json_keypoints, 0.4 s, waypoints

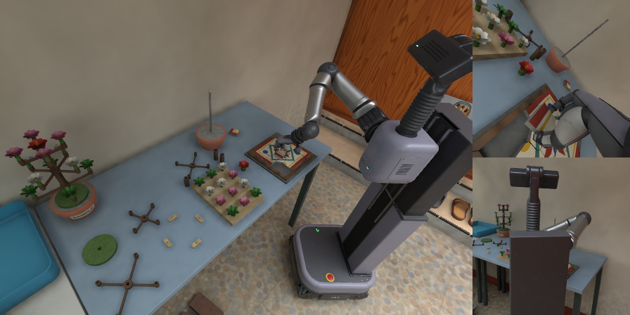R 422 -161 101, 0 0 -100, 78 -63 0, 24, tips 12 13 105, 12 62 105, 5 37 53, -8 36 47. Base. Camera 667 673 867, -4 -72 -69, -100 0 5
{"arm": {"points": [422.6, -161.1, 220.6, 405.0, -147.1, 100.7, 439.5, -174.9, 100.6], "thumb": [11.9, 12.8, 104.5], "index": [11.9, 62.0, 105.4], "middle": [5.4, 37.4, 53.1], "ring": [-8.2, 35.9, 47.0]}, "base": [0.0, 0.0, 0.000]}

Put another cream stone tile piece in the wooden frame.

{"arm": {"points": [422.5, -160.8, 207.8, 411.5, -151.6, 87.8, 433.9, -169.7, 87.8], "thumb": [12.6, 28.0, 102.4], "index": [14.3, 47.4, 102.3], "middle": [5.4, 37.0, 53.7], "ring": [-8.2, 35.4, 47.4]}}
